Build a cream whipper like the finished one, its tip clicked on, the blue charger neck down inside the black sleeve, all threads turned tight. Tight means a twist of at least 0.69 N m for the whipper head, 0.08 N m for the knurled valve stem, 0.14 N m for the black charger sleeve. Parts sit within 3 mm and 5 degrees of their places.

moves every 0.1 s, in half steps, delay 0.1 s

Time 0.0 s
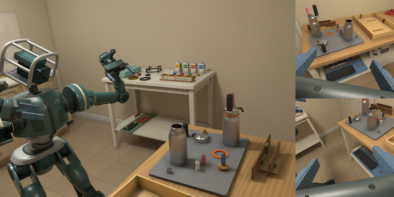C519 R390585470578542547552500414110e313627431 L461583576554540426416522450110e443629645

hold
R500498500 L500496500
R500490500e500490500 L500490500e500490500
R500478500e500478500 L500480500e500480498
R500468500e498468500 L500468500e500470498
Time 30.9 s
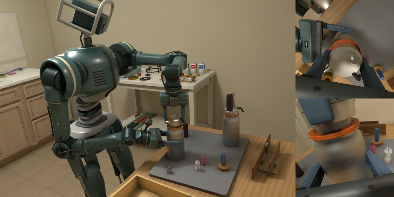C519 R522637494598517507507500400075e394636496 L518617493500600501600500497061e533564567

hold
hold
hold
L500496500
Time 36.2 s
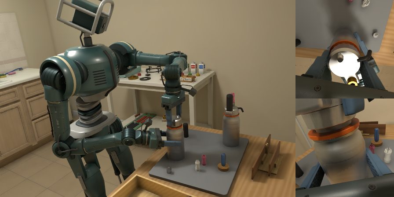C519 R522637494598517506506500400075e394636496 L518617493500600501428501430061e533565566

L500500498494610500500
L500500500496610502500
L500500500496612502500
L500500500496610500500
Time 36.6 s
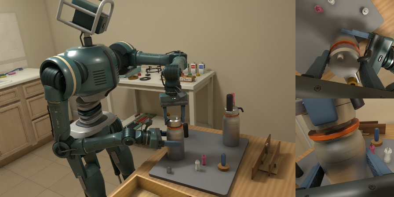C519 R522637494598518506506500400075e394636496 L518617493501600501400501506061e533564567

L500500500496610500500
L500500500498610500500
L500500500498612500500
L500500500496610498500
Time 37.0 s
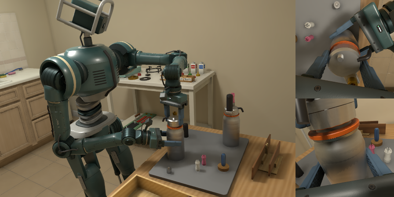C519 R522637494598518506506500400075e394636496 L518617493500600500437500578061e533563567

L500500498496612498500
L502500498496610500500
L502500498496610500500
L502500498494610500500
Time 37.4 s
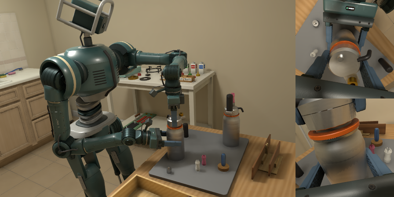C519 R522637493598518506507500400075e394636496 L518617493500600501516499599061e533563567

L500500496494612500500
L500500496494612500500
L500500496494610500500
L500500496494610500500
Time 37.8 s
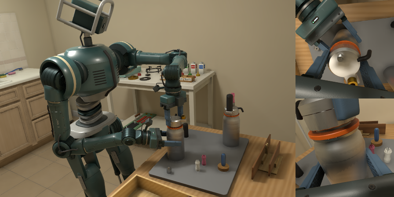C519 R522637493598518506506500400075e394636496 L518617494501600502584499555061e533562567

L498500496496584502500
L498500498496540502500
L498500498
L498500498498502502500
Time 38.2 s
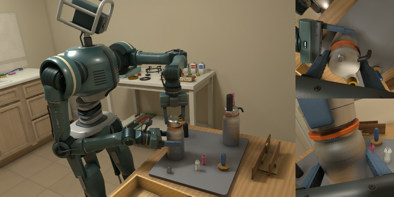C519 R522637493598518506506500400075e394636496 L518617493501600501600499499061e533562567

hold
hold
L498500498498500502517
hold
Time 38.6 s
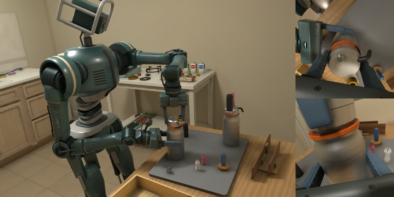C519 R522637493598518506506500400075e394636496 L518617493501600501600499498061e533562567

hold
hold
hold
hold
L500490500
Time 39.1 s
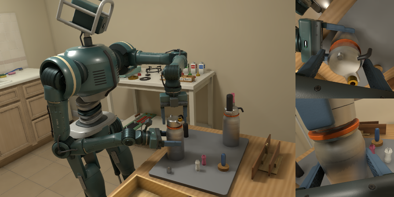C519 R522637494598517507507500400075e394635495 L518617493500600500600500498078e533562567

L500474500
L500460500500494500500
L498456500500482500500
L498466500500456500500
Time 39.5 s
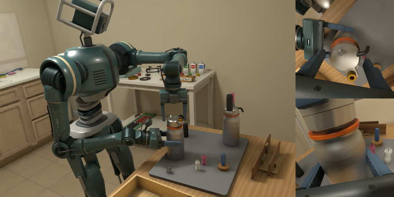C519 R522637494598517507507500400075e394635495 L518612493500600500600500500078e533560567

L500480500502420502500
L500490500502398502500
L500496500502390502500
L500500500502390502500
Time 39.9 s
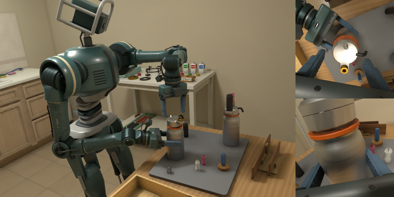C519 R522637494598517507507500400075e394635495 L518607493500600500586500551078e533557567

L500500500502390500500
L500500500502388500500
L500500500502388502500
L500500502502390502500e500490502
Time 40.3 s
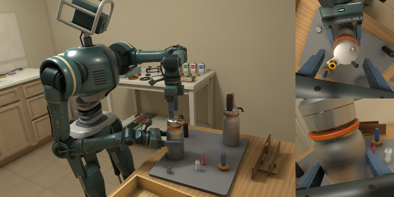C519 R522637494598517507507500400075e394635495 L518607493500600500519500598078e533557567

L500500502502390502500
L500500500502388502500
L500500498502390502500
L498500500502390500500
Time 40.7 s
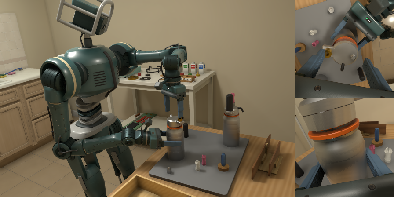C519 R522637494598517507507500400075e394637496 L518607493500600500440500580078e533555567

L498500500502388500500
L500500500502390502500
L500500500502390502500
L500500500502390500500
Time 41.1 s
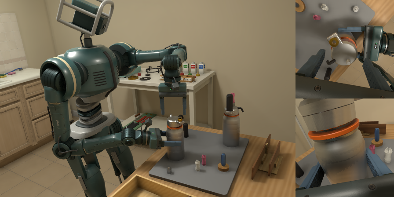C519 R522637494598517507507500400075e394637496 L518607493500600500400500508078e533555567

L500500500502388500500
L500500500502388502500
L500502500502390502500
L500512500502408502500
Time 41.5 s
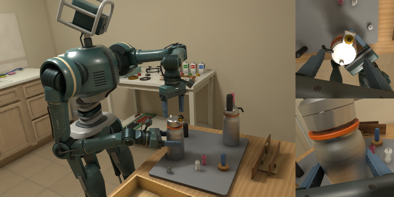C519 R522637494598517507507500400075e394637496 L518607493500600500427500431078e533554567

L498526500502442500500
L500536500502470500500
L500536500
L500530500
